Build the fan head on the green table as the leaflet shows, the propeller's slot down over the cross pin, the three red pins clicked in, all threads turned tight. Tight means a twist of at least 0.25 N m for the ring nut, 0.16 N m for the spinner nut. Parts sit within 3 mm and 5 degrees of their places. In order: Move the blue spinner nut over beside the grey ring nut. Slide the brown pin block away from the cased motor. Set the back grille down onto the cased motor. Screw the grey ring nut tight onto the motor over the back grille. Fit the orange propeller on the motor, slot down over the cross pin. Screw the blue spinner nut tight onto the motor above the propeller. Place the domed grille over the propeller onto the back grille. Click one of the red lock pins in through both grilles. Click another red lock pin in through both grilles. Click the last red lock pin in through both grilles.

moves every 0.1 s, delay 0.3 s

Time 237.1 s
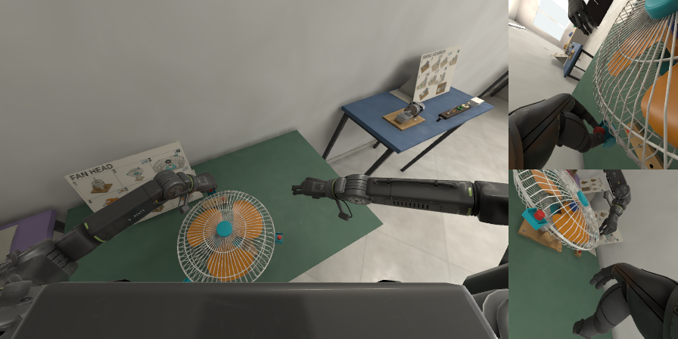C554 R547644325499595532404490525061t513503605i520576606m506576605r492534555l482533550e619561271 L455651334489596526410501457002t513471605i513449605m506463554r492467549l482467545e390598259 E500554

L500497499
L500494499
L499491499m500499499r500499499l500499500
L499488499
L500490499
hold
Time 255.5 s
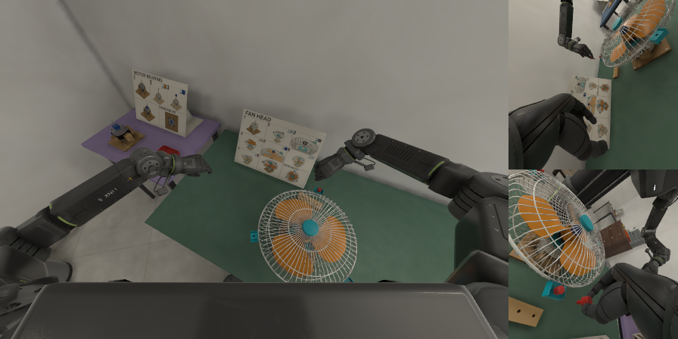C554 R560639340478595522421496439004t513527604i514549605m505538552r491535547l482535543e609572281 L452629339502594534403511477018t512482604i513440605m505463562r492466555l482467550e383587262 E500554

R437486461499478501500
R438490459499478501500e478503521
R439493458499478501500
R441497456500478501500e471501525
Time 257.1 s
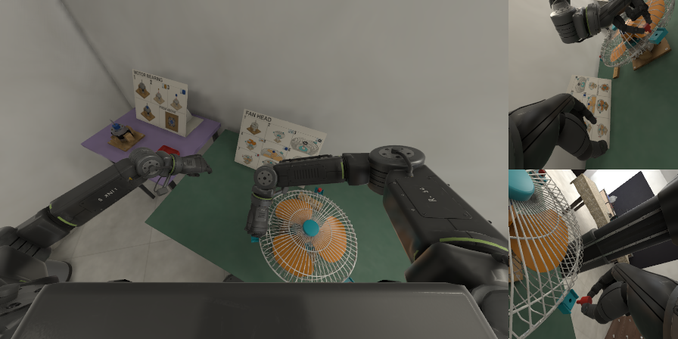C554 R499644291469595494505495400004t514527604i514549605m505538552r492536547l482535543e577577304 L453629339502594534403511477018t512482604i513440605m505463562r492466555l482467550e383587262 E500554

hold
hold
R501499499
hold
hold
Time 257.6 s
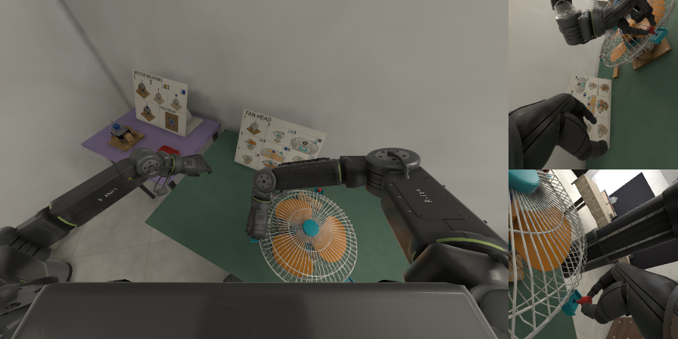C554 R499646290469595493506495400004t514527604i514549605m505538552r492536547l482535543e576579304 L453629339502594534403511477018t512482604i513440605m505463562r492466555l482467550e383587262 E500554

hold
hold
R502500499
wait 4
R502501497502500500500
R502503497503500501500
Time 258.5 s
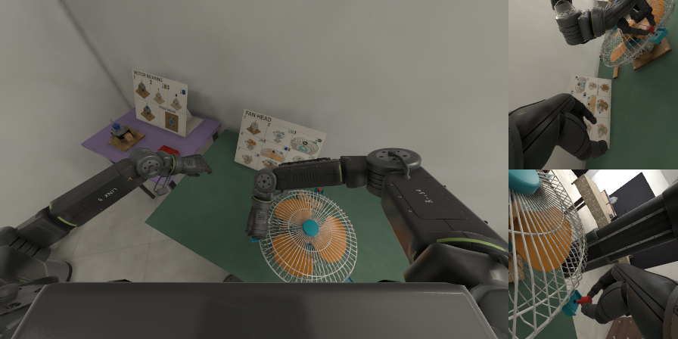C554 R499646290469595493506495400004t514527604i514549605m505538552r492536547l482535543e576579303 L453629339502594534403511477018t512482604i513440605m505463562r492466555l482467550e383587262 E500554

R502506497
R502508498
R501508498
R501508499
R501506499
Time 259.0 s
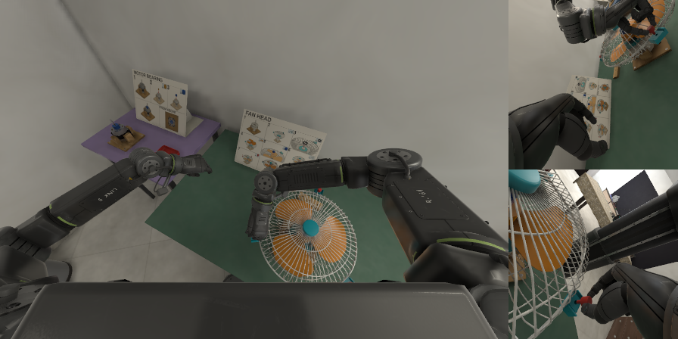C554 R499647290468595495506497400004t514527604i514549605m505538552r492536547l482535543e576579303 L453629339502594534403511477018t512482604i513440605m505463562r492466555l482467550e383587262 E500554

hold
hold
hold
hold
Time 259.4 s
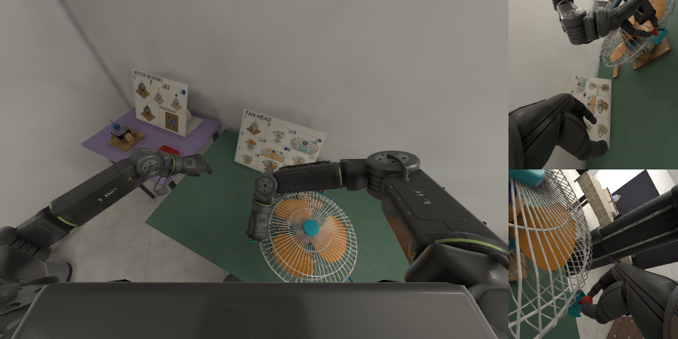C554 R499650290468595496505497400004t513527604i514549605m505538552r492536547l482535543e576580303 L453629339502594534403511477018t512482604i513440605m505463562r492466555l482467550e383587262 E500554

hold
R500500499t504519493i503482492m500500501l500500501
Rt505529486i505473485
R500500499t505530485i506472484
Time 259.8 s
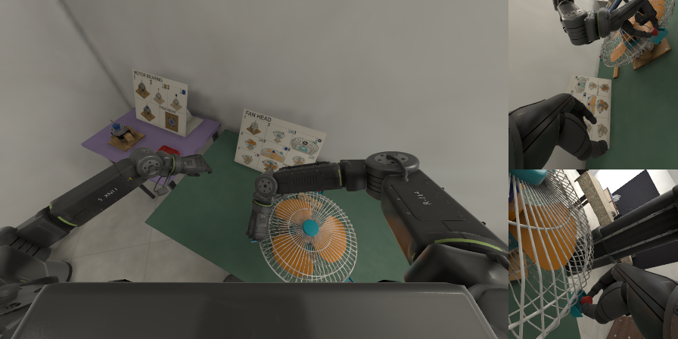C554 R499650290468595496505497400004t513527604i514549605m505538552r492536547l482535543e576581303 L453629339502594534403511477018t512482604i513440605m505463562r492466555l482467550e383587262 E500554

Rt504531485i506471484
Rt503530485l500500499
Rm500500499
hold
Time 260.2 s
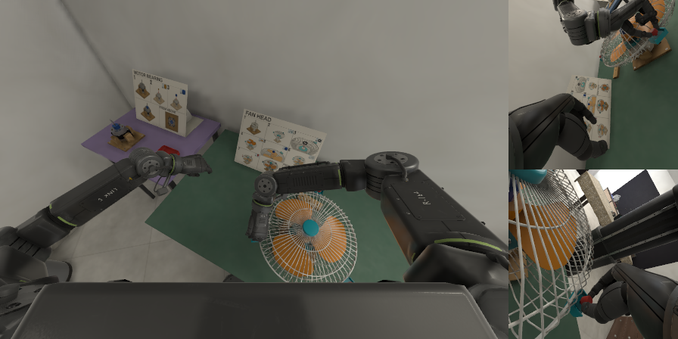C554 R499650290468595496506497400003t515528604i513549605m505538553r491536547l481535543e576581303 L453629339502594534403511477018t512482604i513440605m505463562r492466555l482467550e383587262 E500554

hold
R500500498
R500501498
hold
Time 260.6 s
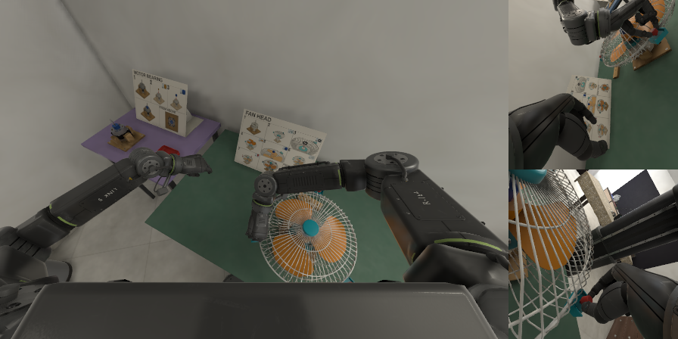C554 R499650290468595496506498400002t514529604i513549605m505538553r491536547l481535543e576581303 L453629339502594534403511477018t512482604i513440605m505463562r492466555l482467550e383587262 E500554

R500502498
R500503498
R500505498
R500506498
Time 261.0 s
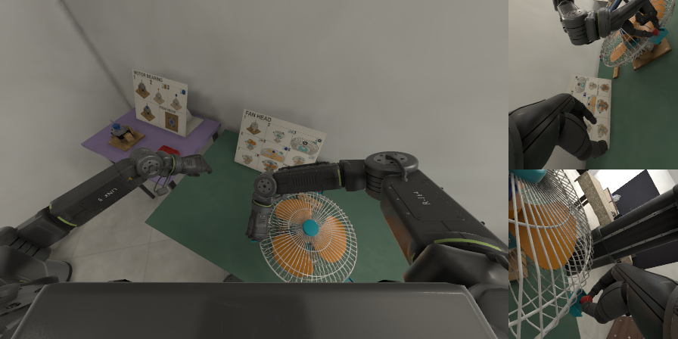C554 R499650290468595496506498400002t514529604i513549605m505538552r491536547l481535542e576581303 L453629339502594534403511477018t512482604i513440605m505463562r492466555l482467550e383587262 E500554

R501507499
R501508499
R501508499
Ri507470483
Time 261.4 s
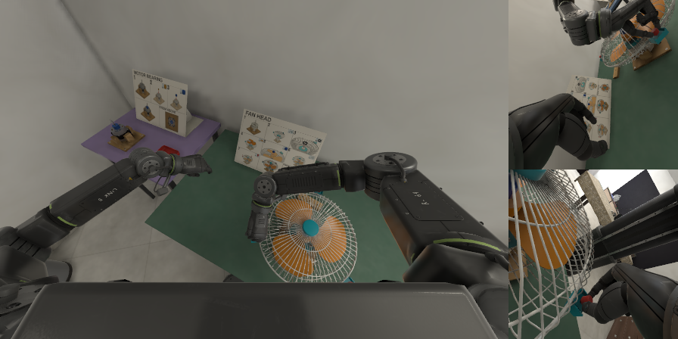C554 R499651290468595496506498400002t514529604i513549605m505538552r491536547l481535542e575581303 L453629339502594534403511477018t512482604i513440605m505463562r492466555l482467550e383587262 E500554

hold
R500502499
R500499499
hold
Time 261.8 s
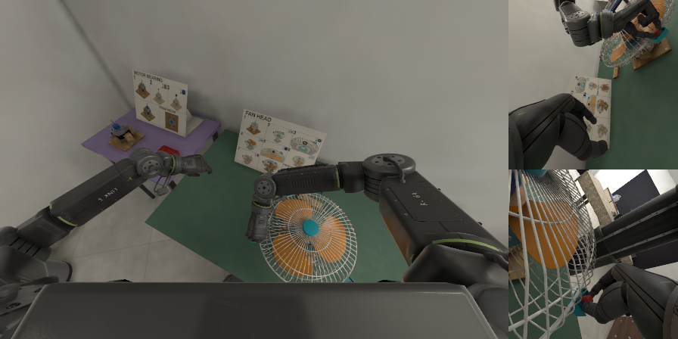C554 R499652290468595496506497400002t514529604i513549605m505538552r491536547l481535542e575582302 L453629339502594534403511477018t512482604i513440605m505463562r492466555l482467550e383587262 E500554

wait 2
Rt502523490i505476488
R500497499t500508497i501491497
R500488499t500499500i500501500e500491504
R500477500500501500500t500499500
R501468506501508499500t500499500i500502500
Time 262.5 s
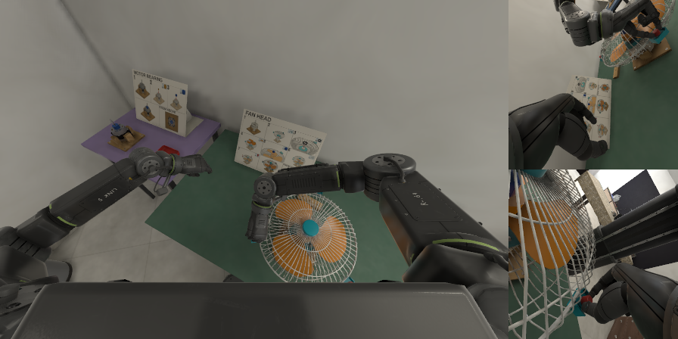C554 R499652289468595496506497400002t514529604i513549605m505538552r491536547l481535542e575582302 L453629339502594534403511477018t512482604i513440605m505463562r492466555l482467550e383587262 E500554

R503466512502517497500t500497500i500504500m500500501r500499501l500500501
R504469519503527496500t499491500i499509500m500500502r500500503
R506472524503534496500t499486500i500514500m500499506r500498505l501498504
R508476527503538496500t499483500i500517500m500497506r500499503l501497504e529479493
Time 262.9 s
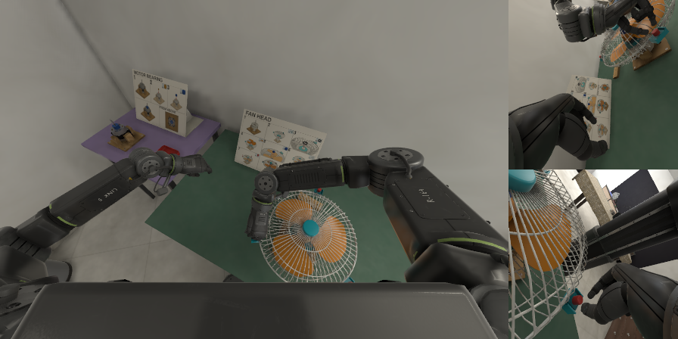C554 R499645290468595498501498400005t514527604i513551605m505538552r491536547l481535542e577578303 L453629339502594534403511477018t512482604i513440605m505463562r492466555l482467550e383587262 E500554

R509477529502540498500i500512500m500499506r500498504l501498505e530479491
R511478531502540500500m500500505l500500503
R512478532502540502500r500499503l500501502
R513478533501540504500l500500501
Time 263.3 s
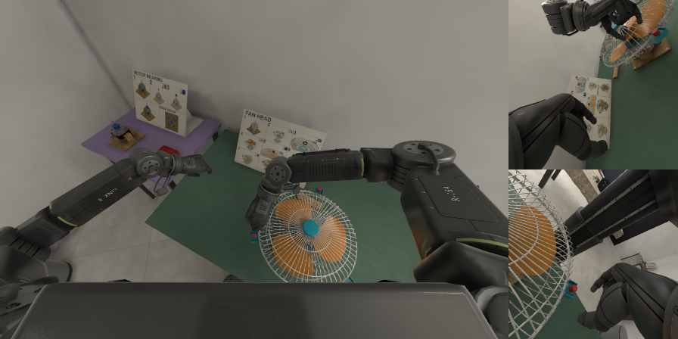C554 R501637299475596512465502406026t513512604i513567606m505536558r492535551l482533546e585572302 L453629339502594534403511477018t512482604i513440605m505463562r492466555l482467550e383587262 E500554

R514478534500540505500l501500501
R515478536499540507500r500500501e528487482
R516479537499540508500e525486483
R517478538499540509500e522489483
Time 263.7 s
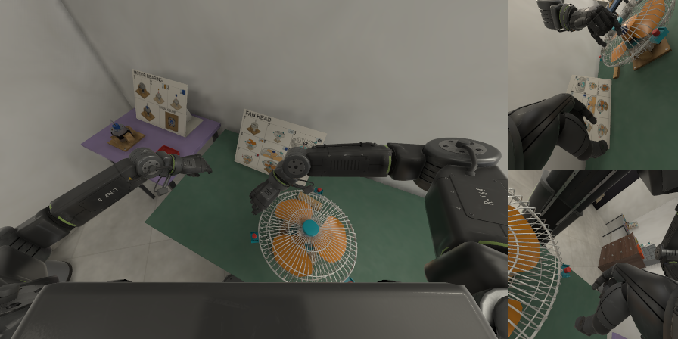C554 R505630310482596523428503431033t513508604i513570605m505536562r492533555l482533549e594566298 L453629339502594534403511477018t512482604i513440605m505463562r492466555l482467550e383587262 E500554

R517478538498539510500e519491484
R517478538498539510500
R517478538498539511500
R515480535499536510500
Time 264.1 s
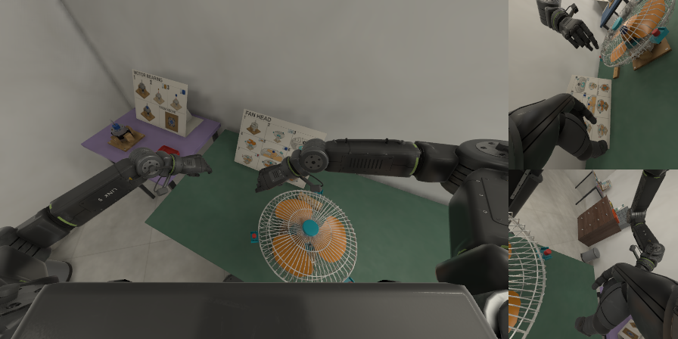C554 R510623322485595529405495468033t513508604i513570605m505536562r492533555l482533550e602562293 L453629339502594534403511477018t512482604i513440605m505463562r492466555l482467550e383587262 E500554

R513483530499531509500
R509488521500522507500
R505493511
hold
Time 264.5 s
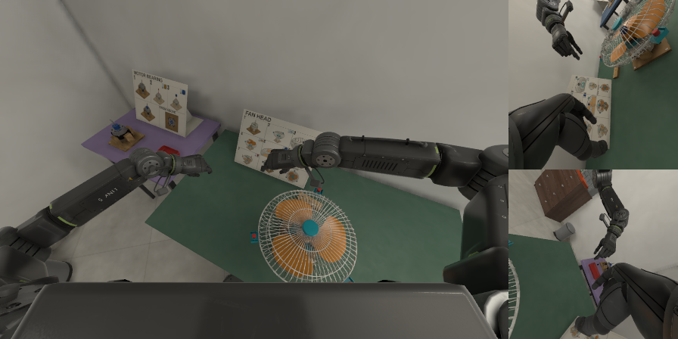C554 R515616335488594532402484509033t513508604i513570605m505536562r492533555l482533550e607561288 L453629339502594534403511477018t512482604i513440605m505463562r492466555l482467550e383587262 E500554

hold
hold
hold
hold
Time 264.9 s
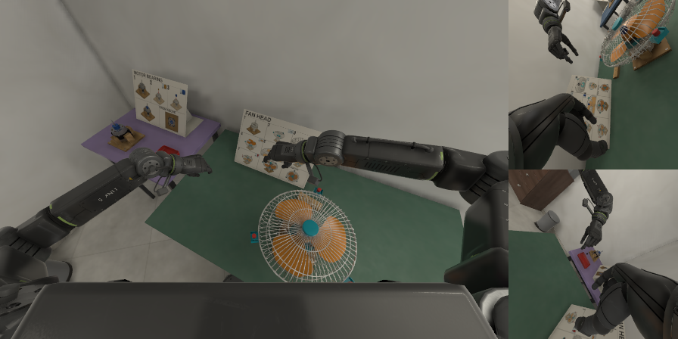C554 R517614339488593534405479523033t513508604i513570605m505536562r492533555l482533550e609562286 L453629339502594534403511477018t512482604i513440605m505463562r492466555l482467550e383587262 E500554

hold
hold
R499500498
hold
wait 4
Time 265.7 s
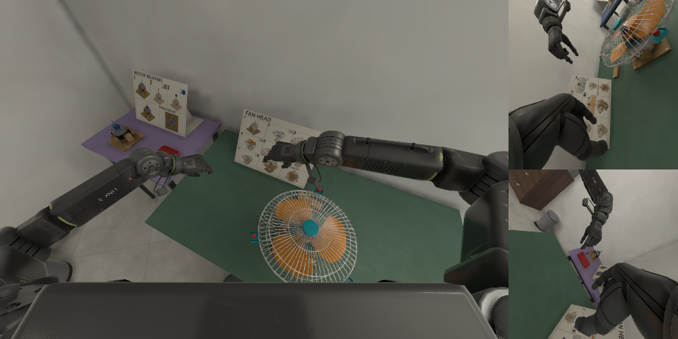C554 R517614339488593534405479524033t513508604i513570605m505536562r492533555l482533550e609563286 L453629339502594534403511477018t512482604i513440605m505463562r492466555l482467550e383587262 E500554

hold
hold
hold
hold
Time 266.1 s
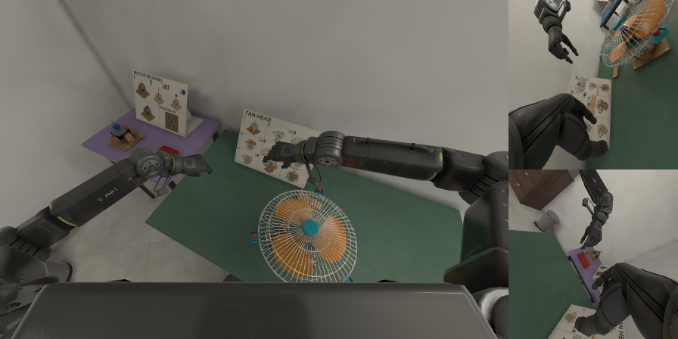C554 R516614339488593534405479524033t513508604i513570605m505536562r492533555l482533550e609563286 L453629339502594534403511477018t512482604i513440605m505463562r492466555l482467550e383587262 E500554

hold
hold
hold
hold
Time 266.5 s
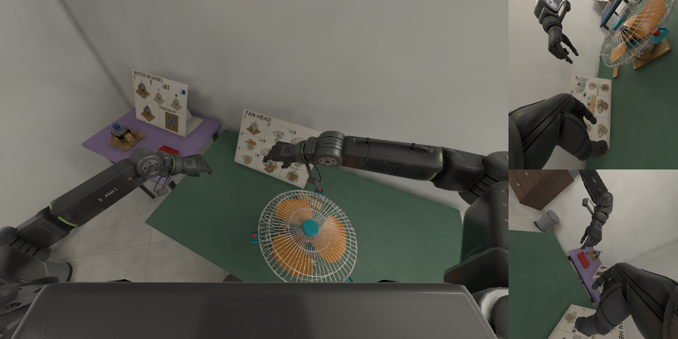C554 R516614339488593534405479524033t513508604i513570605m505536562r492533555l482533550e609563286 L453629339502594534403511477018t512482604i513440605m505463562r492466555l482467550e383587262 E500554

done
